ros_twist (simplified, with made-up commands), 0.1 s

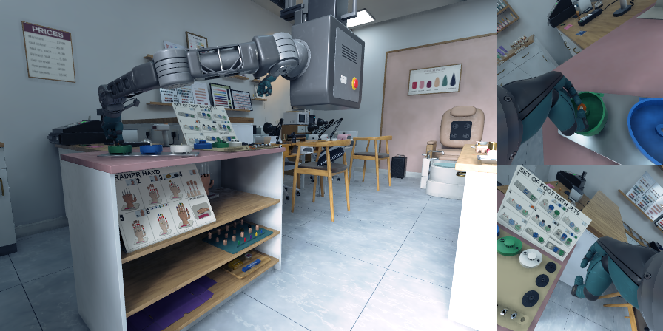R 544 -332 1102, 1 0 -100, 100 -1 1, 11, tips 17 29 107, 17 65 108, 7 44 74, -10 40 66. L 667 499 846, -4 -12 -99, -100 9 3, 6, tips 18 -31 107, 19 -58 108, 6 -45 65, -10 -42 57. Base. Camera -438 948 916, 65 -75 -15, -76 -65 0

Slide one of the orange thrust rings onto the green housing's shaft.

right_twist: {linear: {x: 0.000, y: 0.000, z: 0.000}, angular: {x: 0.00, y: 0.00, z: 0.00}}
right_gripper: {position: 0.011}
right_thumb: {thumb_x: 0.000, thumb_y: 0.000, thumb_z: 0.000}
right_index: {index_x: 0.000, index_y: 0.000, index_z: 0.000}
right_middle: {middle_x: 0.000, middle_y: 0.000, middle_z: 0.000}
right_ring: {ring_x: 0.000, ring_y: 0.000, ring_z: 0.000}
left_twist: {linear: {x: 0.003, y: 0.000, z: -0.019}, angular: {x: 0.00, y: 0.00, z: 0.00}}
left_gripper: {position: 0.000}
left_thumb: {thumb_x: 0.000, thumb_y: 0.000, thumb_z: 0.000}
left_index: {index_x: 0.000, index_y: 0.000, index_z: 0.000}
left_middle: {middle_x: 0.000, middle_y: 0.000, middle_z: 0.000}
left_ring: {ring_x: 0.000, ring_y: 0.000, ring_z: 0.000}
cmd_vel: {linear: {x: 0.000, y: 0.000}, angular: {z: 0.00}}
